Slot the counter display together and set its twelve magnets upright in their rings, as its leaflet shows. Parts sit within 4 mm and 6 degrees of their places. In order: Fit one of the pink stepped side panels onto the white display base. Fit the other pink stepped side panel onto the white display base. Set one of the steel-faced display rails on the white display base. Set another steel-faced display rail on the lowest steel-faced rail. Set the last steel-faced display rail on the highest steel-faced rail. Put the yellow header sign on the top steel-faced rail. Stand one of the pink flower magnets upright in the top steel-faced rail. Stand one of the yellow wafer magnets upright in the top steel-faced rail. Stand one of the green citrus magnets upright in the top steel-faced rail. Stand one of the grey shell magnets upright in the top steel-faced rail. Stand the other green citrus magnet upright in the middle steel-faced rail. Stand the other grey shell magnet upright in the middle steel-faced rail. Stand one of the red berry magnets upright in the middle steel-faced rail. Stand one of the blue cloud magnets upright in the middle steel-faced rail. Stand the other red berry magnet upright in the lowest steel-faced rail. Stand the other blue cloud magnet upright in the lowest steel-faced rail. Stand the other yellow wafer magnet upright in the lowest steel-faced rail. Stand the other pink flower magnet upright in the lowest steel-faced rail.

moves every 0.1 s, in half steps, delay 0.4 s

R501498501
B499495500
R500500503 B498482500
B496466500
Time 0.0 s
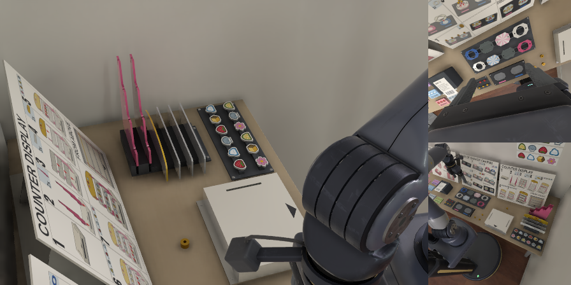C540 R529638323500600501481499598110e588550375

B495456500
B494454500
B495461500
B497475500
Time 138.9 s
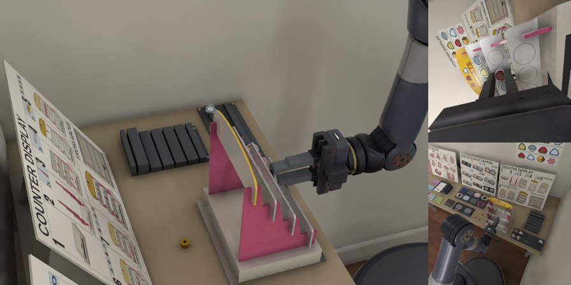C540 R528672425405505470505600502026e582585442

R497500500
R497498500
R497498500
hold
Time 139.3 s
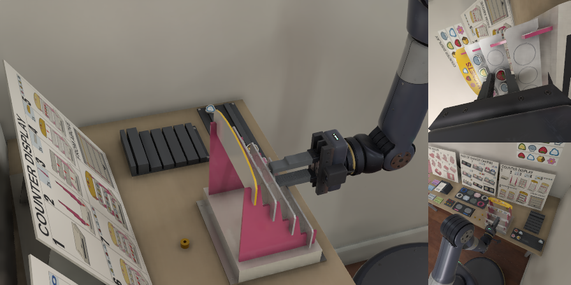C540 R528672425405506470505600502026e582585442

hold
hold
hold
R506498503
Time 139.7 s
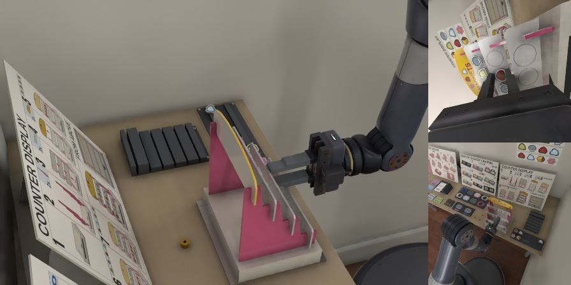C540 R527672425405506470505600502027e582585442

R511498503
R515498505
hold
hold
hold
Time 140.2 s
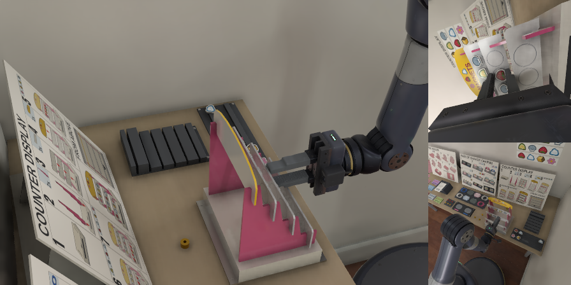C540 R527672425405506470505600502027e582585442

R519498509503500497500
R537494517507500490500
R540492526514502482500
R534492531520506474500
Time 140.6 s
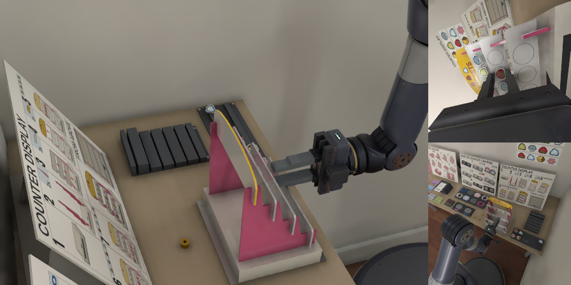C540 R529672425405506470505600502026e582585442

R530494538522508471500
R526496549521508470500
R517498560521510470500
R511500568521512470500
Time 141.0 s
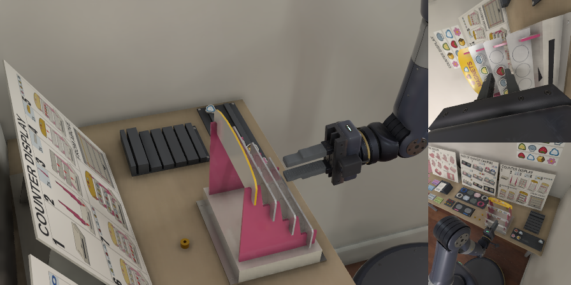C540 R536671429406517472515598510026e587579445

R502502577521514470500
R496504582518516470506
R491506587517516468500
R485510590514516468500
